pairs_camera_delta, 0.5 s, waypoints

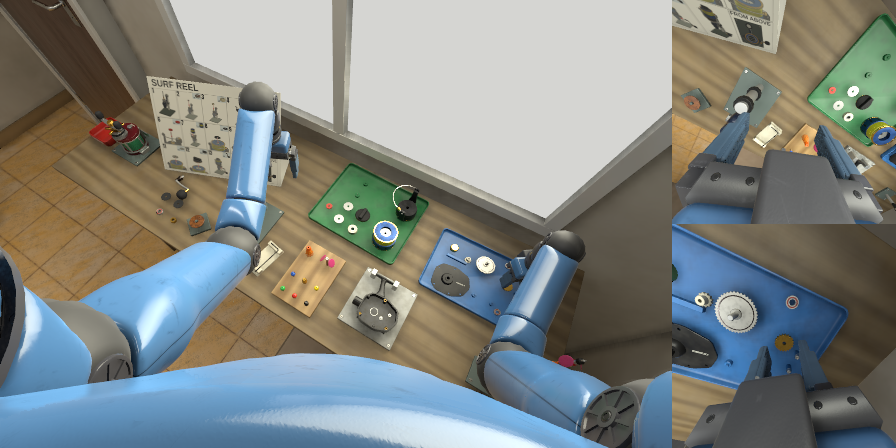R 490 159 885, 0 48 88, 100 -5 2, 41. L -160 -145 858, 0 49 87, 99 11 -6, 94. Base. Camera 896, 0 -49 -87

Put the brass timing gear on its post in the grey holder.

R: position x=+1 y=+13 z=+25 | L: position x=+0 y=+0 z=+0 | base forward=+0 left=+0 turn_left=+0.0
